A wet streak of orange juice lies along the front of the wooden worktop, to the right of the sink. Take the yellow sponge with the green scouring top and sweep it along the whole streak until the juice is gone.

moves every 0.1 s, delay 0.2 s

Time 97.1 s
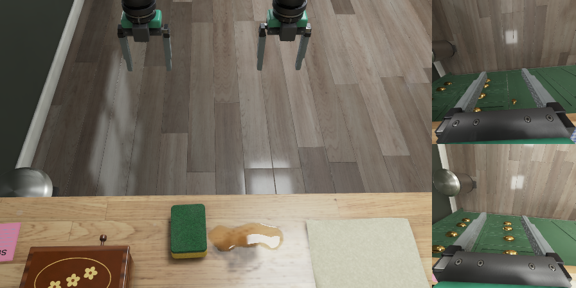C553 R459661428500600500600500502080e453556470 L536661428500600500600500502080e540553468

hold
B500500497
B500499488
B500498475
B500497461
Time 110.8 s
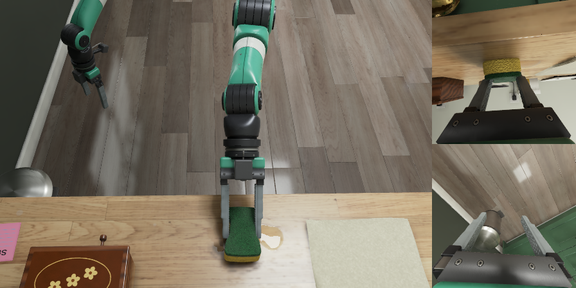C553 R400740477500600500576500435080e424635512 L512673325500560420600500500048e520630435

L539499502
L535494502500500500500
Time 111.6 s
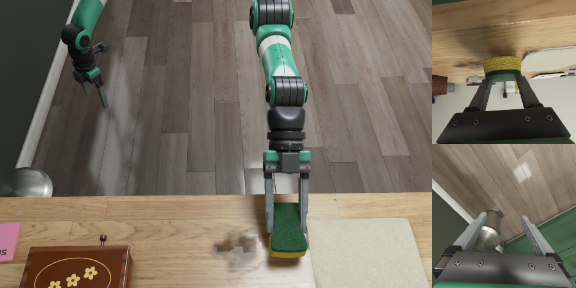C553 R400740477500600500576500435080e424635512 L530667325500559419600500500048e529632436

hold
hold
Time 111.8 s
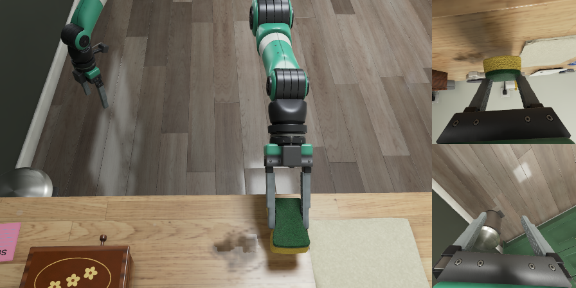C553 R400740477500600500576500435080e424635512 L530662325500558418600500500048e528632436

hold
L489500499
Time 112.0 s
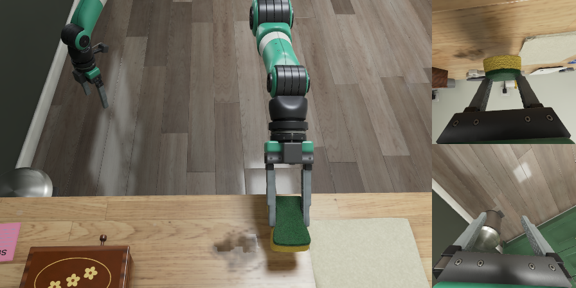C553 R400740477500600500576500435080e424635512 L530661325500557418600500500048e529632436

L476501499501499500500
L457503499
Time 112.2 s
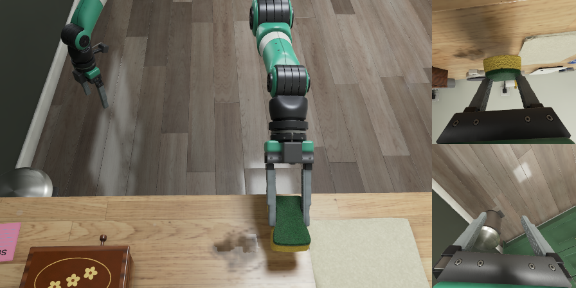C553 R400740477500600500576500435080e424635512 L530661325500557418600500500048e529632436

L443503499502498500500
L433504500502498500500
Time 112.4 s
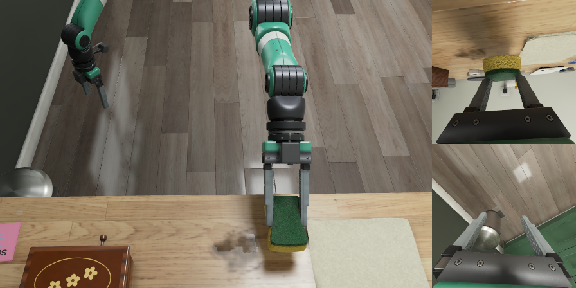C553 R400740477500600500576500435080e424635512 L528661325500557418600500500048e527632436

L429504501502497500500
L428507501501497500500
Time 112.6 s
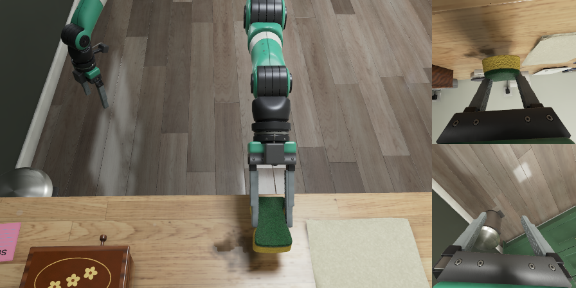C553 R400740477500600500576500435080e424635512 L520662325501558419600500501048e524631436

L431512502501497500500
L441519503
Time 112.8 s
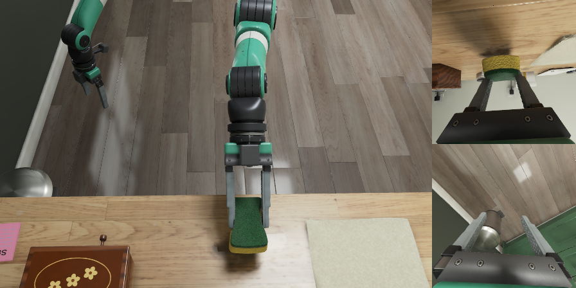C553 R400740477500600500576500435080e424635512 L510662325502559419600500502048e518629435

L454523504
L468524504501499500500
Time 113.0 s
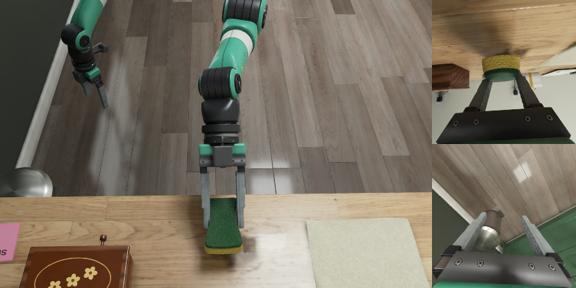C553 R400740477500600500576500435080e424635512 L499664325503559420600500504048e512627434

L479521504
L488514502
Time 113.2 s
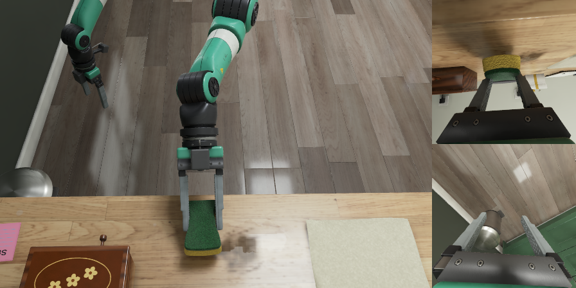C553 R400740477500600500576500435080e424635512 L491667326504560420600500505048e507624433

hold
L498504501
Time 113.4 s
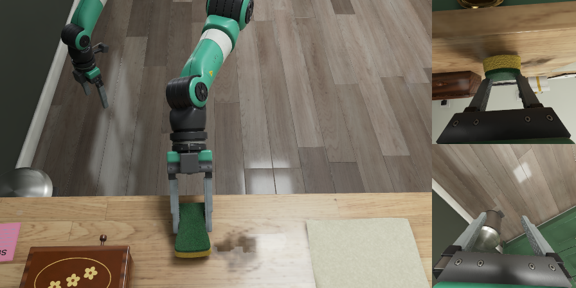C553 R400740477500600500576500435080e424635512 L487670326505560420600500506048e505622432

L499502501
hold
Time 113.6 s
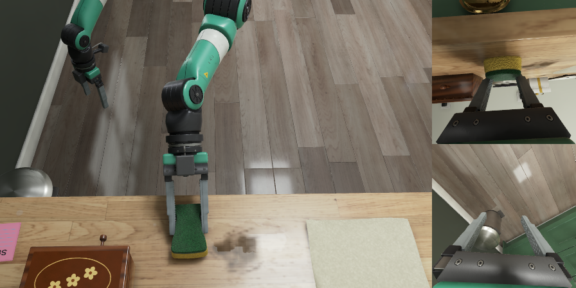C553 R400740477500600500576500435080e424635512 L486672327505560420600500506048e504621431

hold
L500501500500500500533
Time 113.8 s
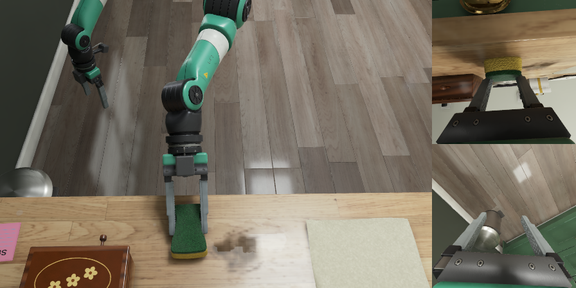C553 R400740477500600500576500435080e424635512 L486672327505560420600500506048e504621431

hold
hold
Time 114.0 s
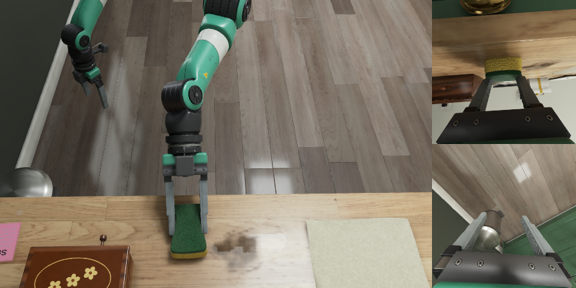C553 R400740477500600500576500435080e424635512 L485672327505560420600500506048e504621431

hold
hold
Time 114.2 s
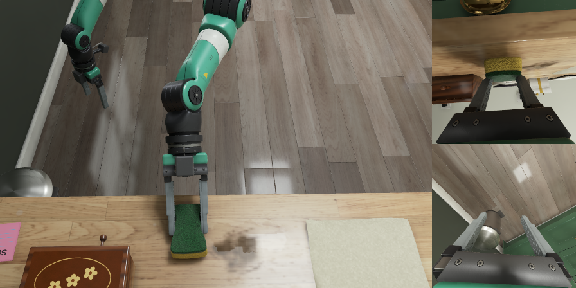C553 R400740477500600500576500435080e424635512 L485672327505560420600500506053e504620431

L500500500
L500498500
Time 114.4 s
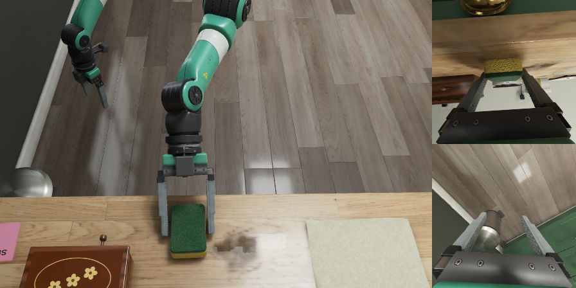C553 R400740477500600500576500435080e424635512 L485673327505560420600500506080e504620431

L500491501498500500500
L500480502495500500500
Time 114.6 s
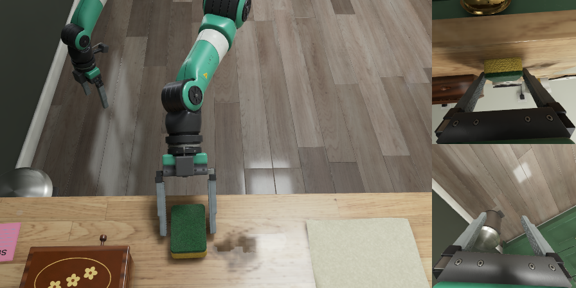C553 R400740477500600500576500435080e424635512 L485673327505560420600500506080e504620431

L499465505491500499500
L499453510488500499500
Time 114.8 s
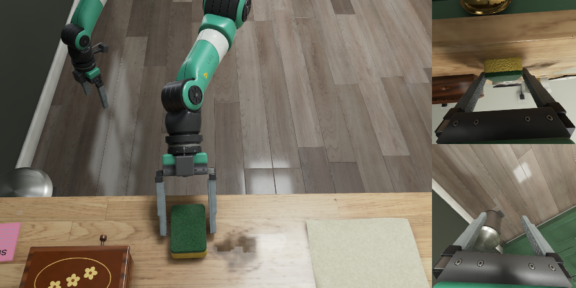C553 R400740477500600500576500435080e424635512 L485672327505560420600500506080e504621431

L499445514485500499500
L500444517484500499500
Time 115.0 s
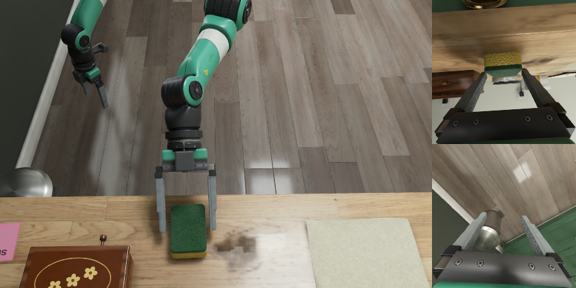C553 R400740477500600500576500435080e424635512 L485668327505557418600500506080e504624434

L500451515485500499500
L500462512488500499500
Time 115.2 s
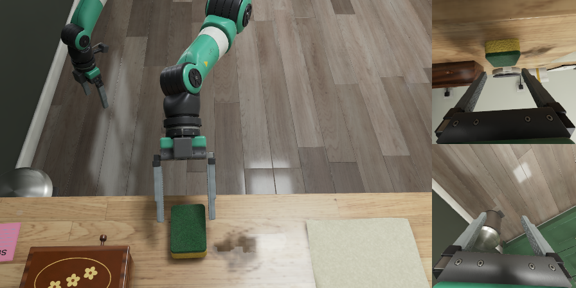C553 R400740477500600500576500435080e424635512 L485660329505551414600500506080e505629438

L500476507492500500500
hold
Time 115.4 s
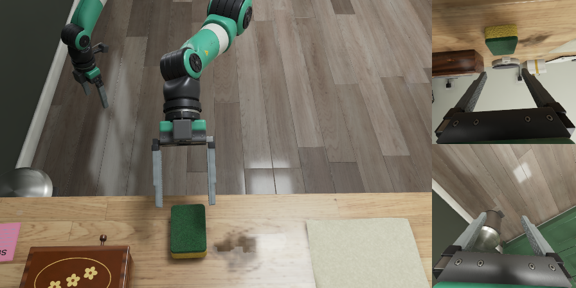C553 R400740477500600500576500435080e424635512 L485652332505544410600500506080e506633442

hold
hold
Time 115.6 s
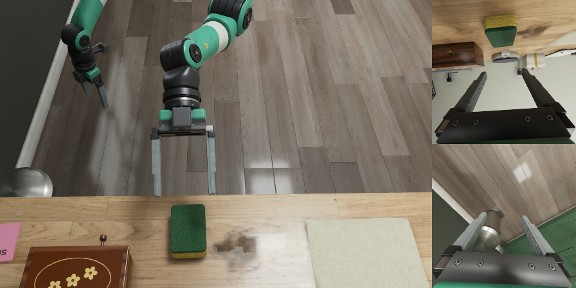C553 R400740477500600500576500435080e424635512 L485647333505539408600500505080e506635444

hold
hold
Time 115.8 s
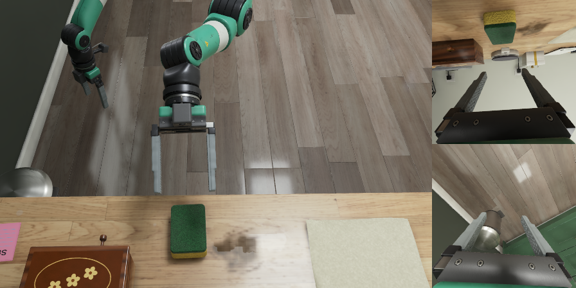C553 R400740477500600500576500435080e424635512 L485646333505538408600500506080e506635445

hold
hold
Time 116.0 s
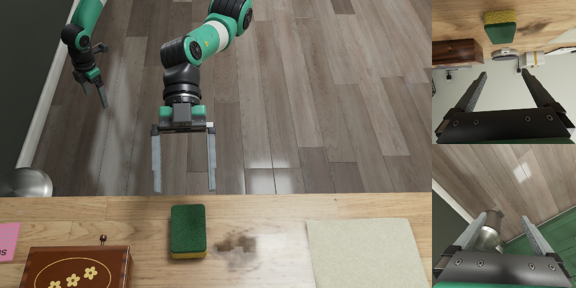C553 R400740477500600500576500435080e424635512 L485646333505538407600500506080e506635445

hold
hold
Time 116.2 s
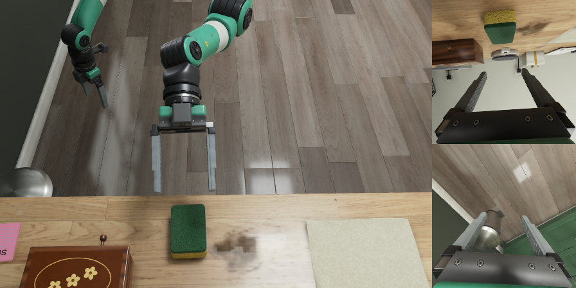C553 R400740477500600500576500435080e424635512 L485646333505538407600500506080e506635445

hold
hold
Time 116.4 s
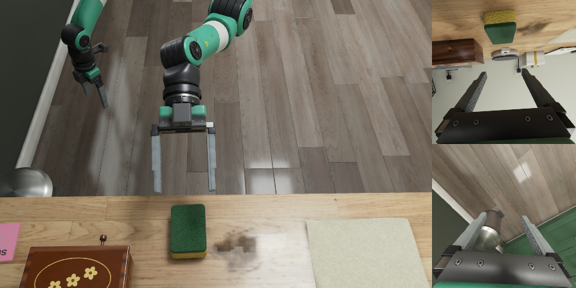C553 R400740477500600500576500435080e424635512 L485646333505538407600500506080e506635445

hold
hold
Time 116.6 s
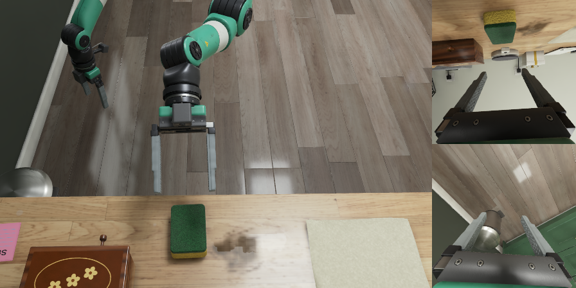C553 R400740477500600500576500435080e424635512 L485646333505538407600500506080e506635445

hold
hold
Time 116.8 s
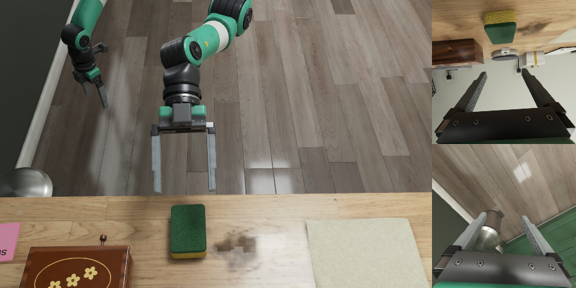C553 R400740477500600500576500435080e424635512 L485646333505538407600500506080e506635445

hold
hold
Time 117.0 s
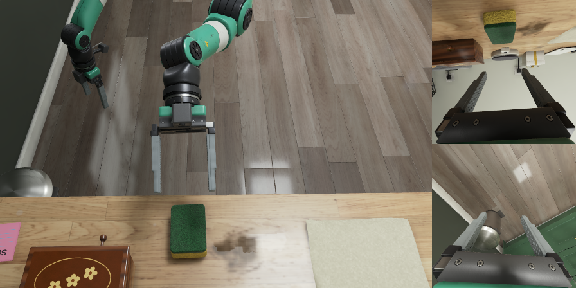C553 R400740477500600500576500435080e424635512 L485646333505538407600500506080e506635445

hold
hold
